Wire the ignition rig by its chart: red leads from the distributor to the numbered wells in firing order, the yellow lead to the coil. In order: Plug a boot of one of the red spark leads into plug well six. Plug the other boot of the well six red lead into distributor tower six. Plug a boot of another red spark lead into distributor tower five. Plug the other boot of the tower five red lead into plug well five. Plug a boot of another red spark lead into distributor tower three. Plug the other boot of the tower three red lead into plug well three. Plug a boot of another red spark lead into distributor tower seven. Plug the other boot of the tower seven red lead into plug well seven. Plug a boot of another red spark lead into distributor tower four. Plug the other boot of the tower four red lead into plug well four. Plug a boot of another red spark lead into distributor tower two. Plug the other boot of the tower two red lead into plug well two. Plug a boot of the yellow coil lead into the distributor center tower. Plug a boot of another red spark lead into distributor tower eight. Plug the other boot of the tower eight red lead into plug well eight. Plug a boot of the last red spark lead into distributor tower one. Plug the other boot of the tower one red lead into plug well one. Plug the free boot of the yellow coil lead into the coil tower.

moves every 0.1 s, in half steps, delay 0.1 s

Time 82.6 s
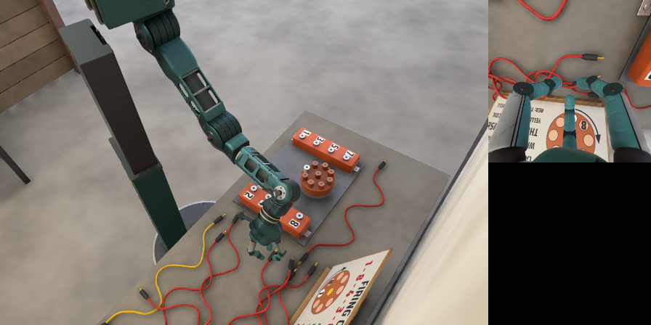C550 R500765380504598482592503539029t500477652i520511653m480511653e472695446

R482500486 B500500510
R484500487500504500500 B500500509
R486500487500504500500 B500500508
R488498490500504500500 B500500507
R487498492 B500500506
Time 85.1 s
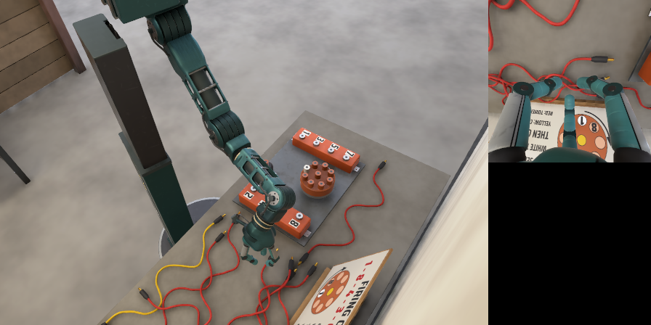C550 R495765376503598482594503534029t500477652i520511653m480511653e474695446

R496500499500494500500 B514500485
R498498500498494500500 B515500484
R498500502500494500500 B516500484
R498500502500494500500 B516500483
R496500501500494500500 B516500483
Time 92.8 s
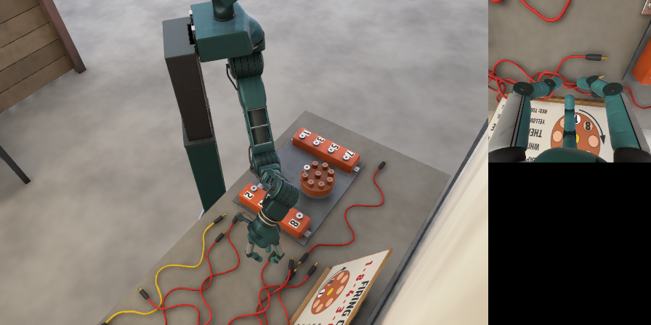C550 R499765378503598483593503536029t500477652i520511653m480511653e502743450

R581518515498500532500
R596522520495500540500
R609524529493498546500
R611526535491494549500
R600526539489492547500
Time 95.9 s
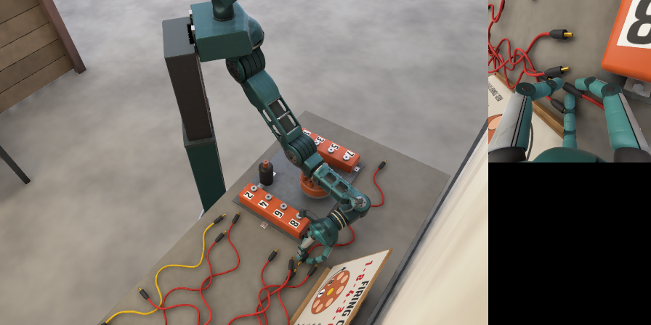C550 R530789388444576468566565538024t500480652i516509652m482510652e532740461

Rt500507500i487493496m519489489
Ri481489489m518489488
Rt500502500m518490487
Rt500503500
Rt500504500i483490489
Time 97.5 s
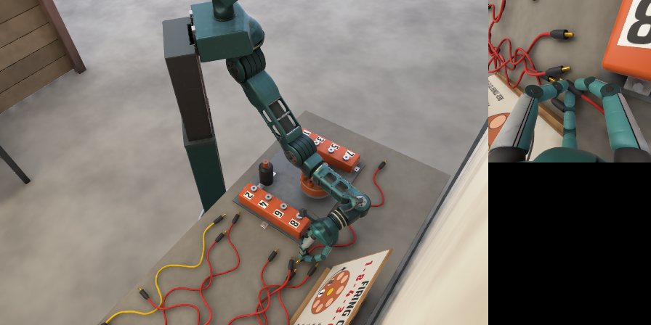C550 R530788388444576467566565537012t500488653i516509652m490506649e531740462

R500478500
R500482500
R500490500
R500496500
hold
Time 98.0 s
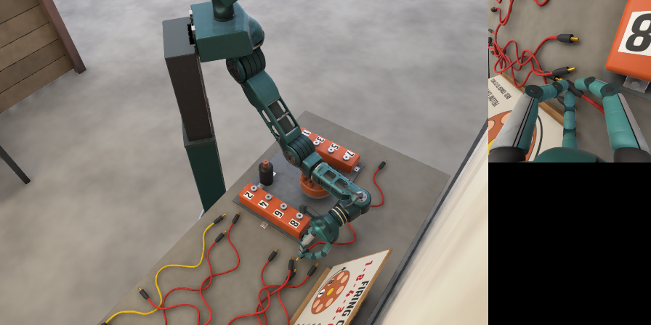C550 R530783388444576467566565537012t500488653i516509652m490506649e530742463

hold
hold
hold
hold
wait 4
R502498500
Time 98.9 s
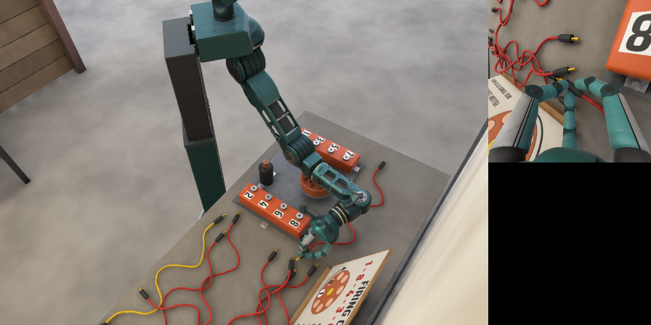C550 R530783388444576467566565537012t500488653i516509652m490506649e530742463

R509486506500496500500
R520476512500492500500
R532472524500488500500
R540474534500484500500
R545480543500482502500
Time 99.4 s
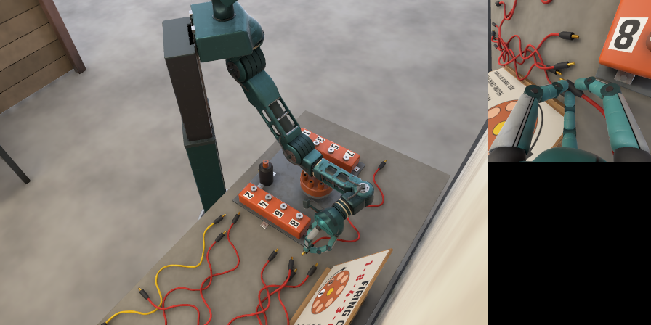C550 R535778392446576464564565542012t500488653i516509652m490506649e531744466

R544488545500482502500
R539494540500486500500
R531494530500488500500
R517496517
hold
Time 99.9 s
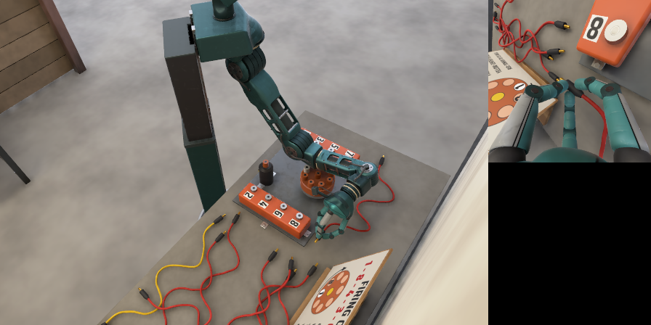C550 R545775401451575456557566550012t500488653i516509652m490506649e531749475

hold
hold
hold
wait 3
R500494500
R500484500e498486502
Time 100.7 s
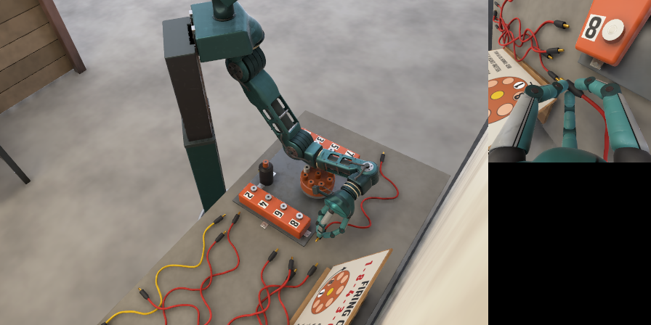C550 R545775401451575456557566550012t500488653i516509652m490506649e532749476

R500474500e498472502
R500464500e498462502
R500454502e500460502
R500448500e500458500
R500452500e500460500
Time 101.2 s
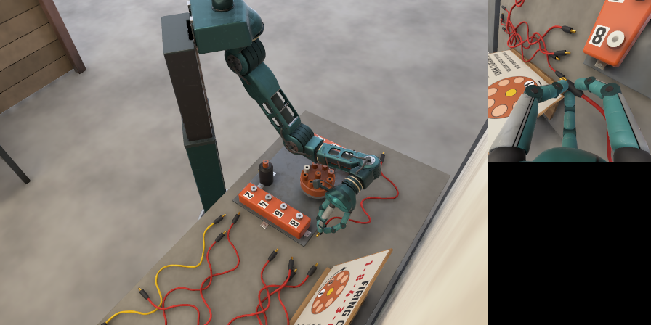C550 R545766401451575456557566550012t500488653i516509652m490506649e532742476

R500458500e500460500
R500462500e498460502
R500460500e498460502
R500460500e498460502
R500458500e498460502
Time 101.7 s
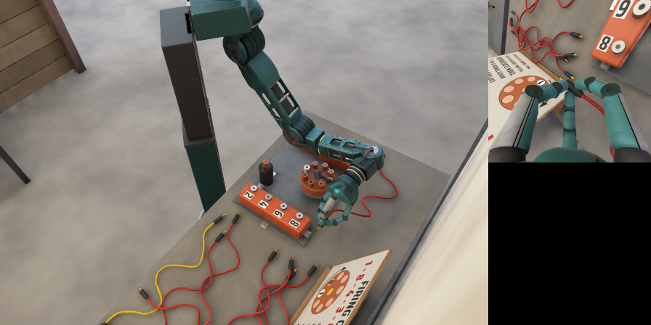C550 R545755401451575456557566550012t500488653i516509652m490506649e532731476

R500460500e498460502
R500462500e498460502
R500460502e498460502
R500460502e498460502
R500458500e500460500
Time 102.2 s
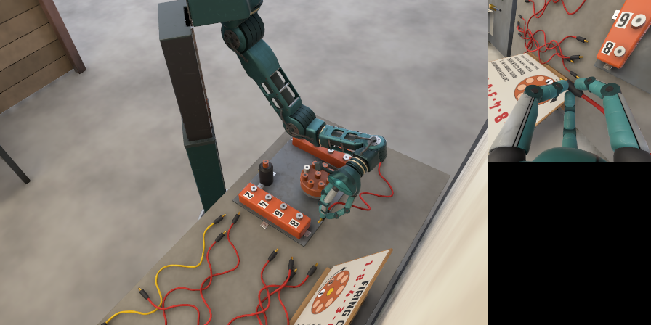C550 R545744401451575456557566550012t500488653i516509652m490506649e532721476

R500462500e500460500
R500460500e500460500
R500460500e498460500
R500460500e498460500
R500460500e498460500
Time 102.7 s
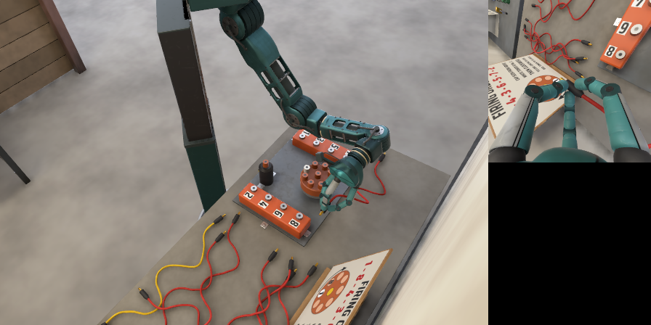C550 R545734401451575456557566550012t500488653i516509652m490506649e532710476

R500460500e498460500
R500462500e498460502
R500468500e498460502
R500478500e498468502
Re498484502
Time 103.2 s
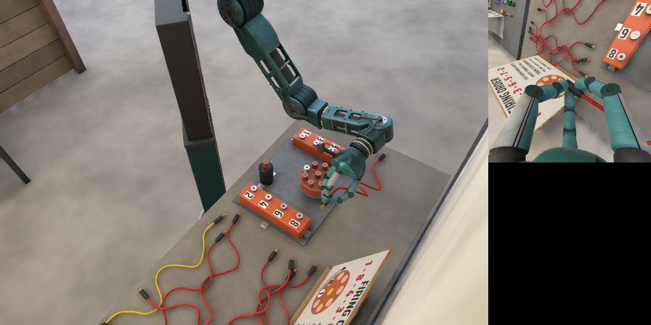C550 R545724401451575456557566550012t500488653i516509652m490506649e532699476

hold
hold
hold
hold
hold
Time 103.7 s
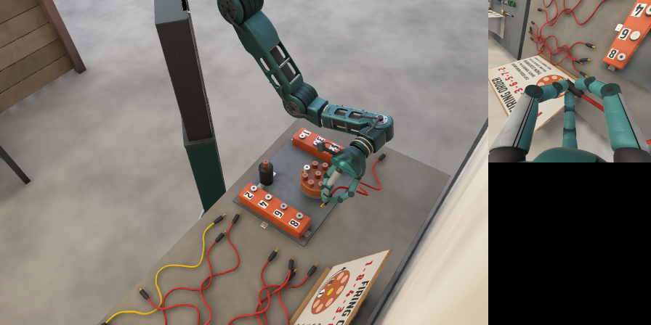C550 R545724401451575456557566550012t500488653i516509652m490506649e532697476

hold
hold
hold
hold
R495504503505504495500
R490510508510508488500
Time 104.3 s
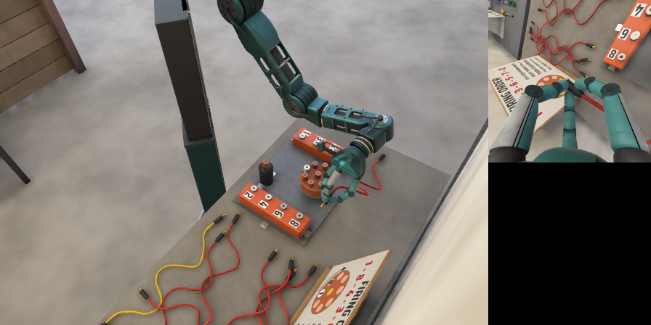C550 R545724401451576457557565550012t500488653i516509652m490506649e532697476

R486514512514510482500
R483520513518512479500
R479526516523516476500
R474530518528516471500
R470538519531514465500
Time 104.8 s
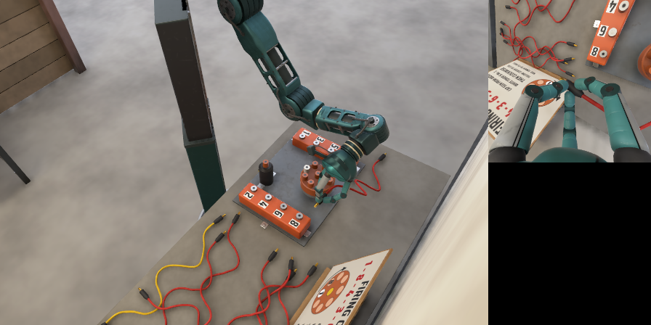C550 R541730406462589475573545551012t500488653i516509652m490506649e529698474

R466542518534512462500
R460546517534510460500
R458548517532510459500
R456548518530508459500
R455546522530508457500
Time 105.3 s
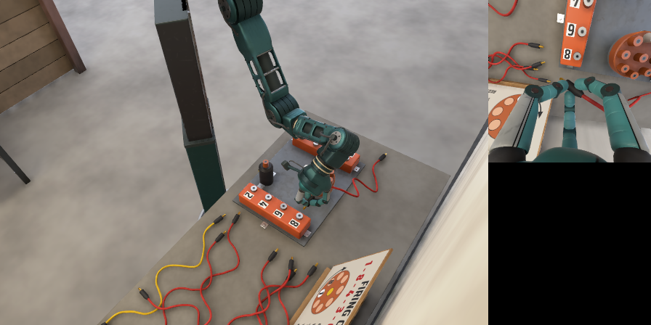C550 R532742411495600506586501550012t500488653i516509652m490506649e517702470

R456542526530510457500
R458538529529512457500t500499500
R458534531530512459500t500499499
R457532535530512459500t500499499
R461530535528512460500
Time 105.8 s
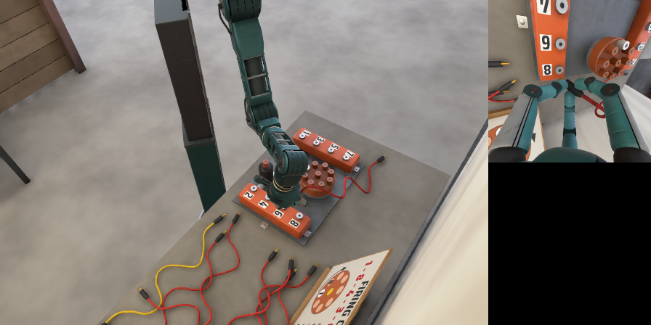C550 R522752419534589531582456536012t500487652i516509652m490506649e501706470

R463528534523512462500
R470524529520510467500t500502500
R477522524515510472500
R485524517510506481500
R488524512504504491500
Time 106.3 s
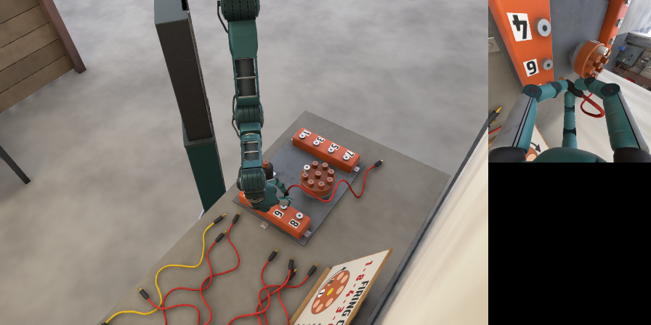C550 R515759427562567541567428517012t500487652i516509652m490506649e491708472

R495518507
R497512504
hold
hold
hold
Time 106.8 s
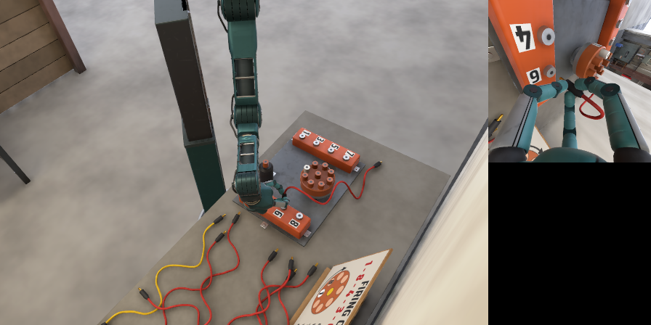C550 R514762428564565541565426516012t500487652i516509652m490506649e489708474

R500500500
hold
hold
hold
hold
hold
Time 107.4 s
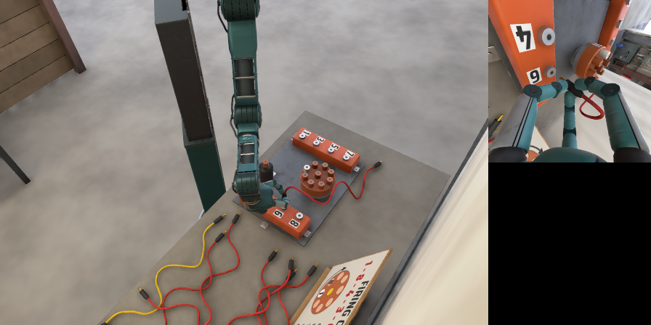C550 R514762428564565541565426516012t500487652i516509652m490506649e489708474

hold
hold
hold
hold
hold
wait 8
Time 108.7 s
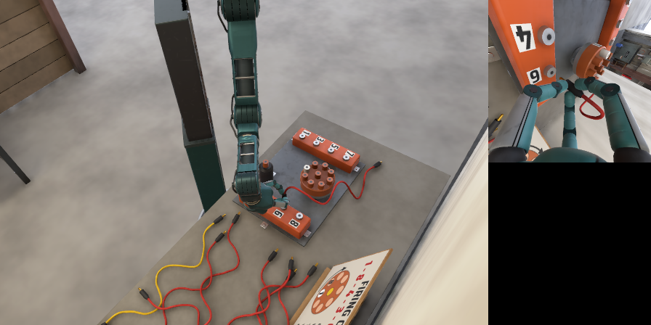C550 R514762428564565541565426516012t500487652i516509652m490506649e489708474

hold
hold
hold
hold
hold
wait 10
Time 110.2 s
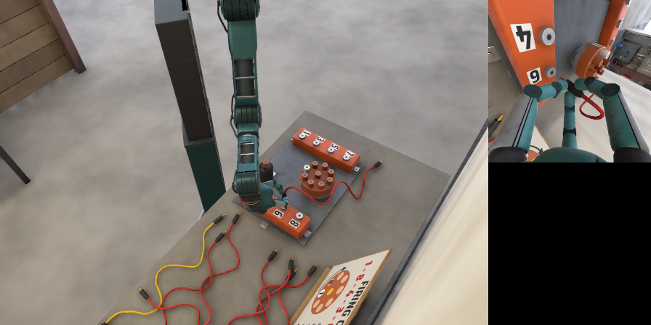C550 R514762428564565541565426516012t500488652i516509652m490506649e489708474

hold
hold
hold
hold
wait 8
R498516500499496494500
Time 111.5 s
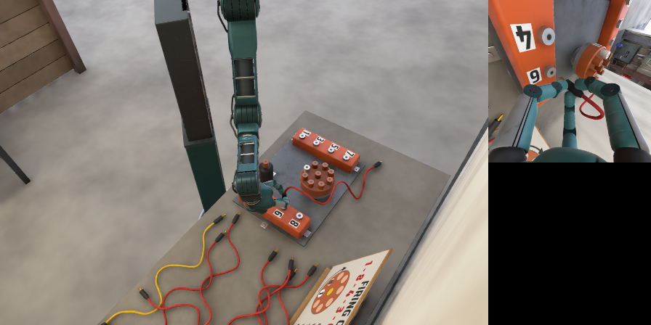C550 R514762428564565541565426516012t500488652i516509652m490506649e489708474

R498530498496492489500
R498528498
R500516500498498498500
R500510502
R500508500
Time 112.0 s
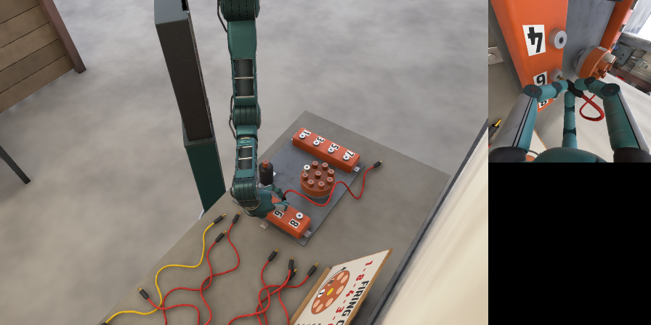C550 R513767428565563542561423520012t500488652i516509652m490506649e488708472

R500508500
R500510500498500502500
R500510500497500504500
R500510502497500506500
R502510502497502507500
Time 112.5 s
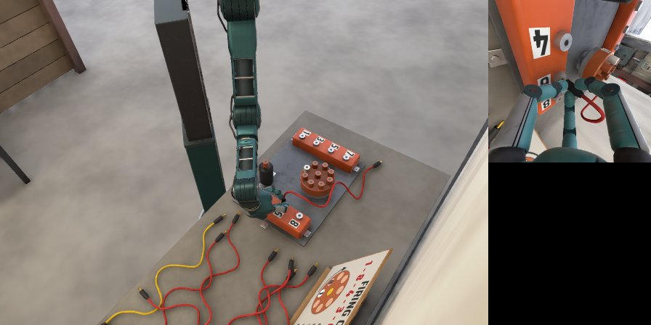C550 R513770428564564542562424521012t500488652i516509651m490506649e489708472

R502510500497502507500
hold
hold
hold
Rt500500501i487492493m514492491
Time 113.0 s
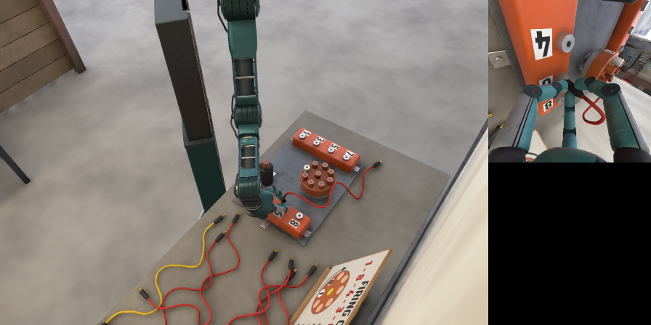C550 R513771428562567540565427522012t500488652i516509651m490506649e489708474

R500502502500498500500t500500501i495497498m505497497
R502494502494494497500t500499500i501500500m499500500
R504486503489488494500t500498499m499501500
R503480505485484491500t500498500i501501500m499501500
R501478504485486491500t500498500i502501500m498501500
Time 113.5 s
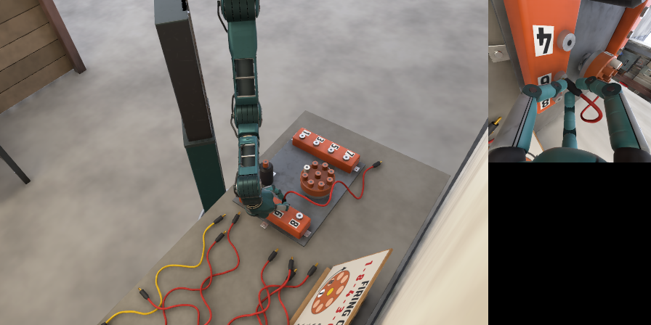C550 R514769428562568540561427529016t500486653i518510652m488507650e489709475

R501486504491492494500t500497500i502501500m498501500
Rt500497499i501500499
Ri499499500
Ri497498500
hold
